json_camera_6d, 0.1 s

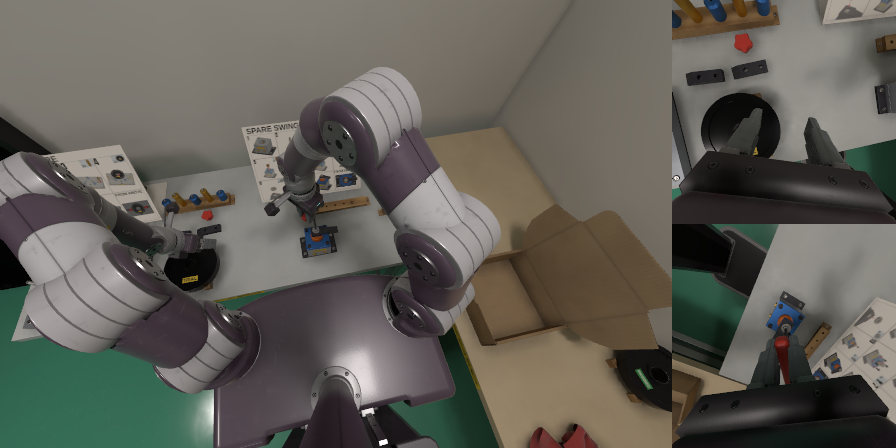R -82 -25 723, 0 45 89, -78 -56 28, 17. L -419 56 789, 6 9 99, 99 14 -7, 60. Base. Camera 899, 0 -46 -89
{"right": {"position": [-0.082, -0.025, 0.723], "rotation": [-0.625, 0.696, -0.353, -0.780, -0.559, 0.281], "gripper": 0.017}, "left": {"position": [-0.419, 0.056, 0.789], "rotation": [0.141, -0.987, 0.076, 0.988, 0.135, -0.075], "gripper": 0.060}, "base": [0.000, 0.000, 0.000]}

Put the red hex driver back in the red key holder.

{"right": {"position": [-0.082, -0.026, 0.726], "rotation": [-0.672, 0.661, -0.334, -0.741, -0.599, 0.304], "gripper": 0.000}, "left": {"position": [-0.419, 0.056, 0.789], "rotation": [0.141, -0.987, 0.076, 0.988, 0.136, -0.074], "gripper": 0.060}, "base": [0.000, 0.000, 0.000]}
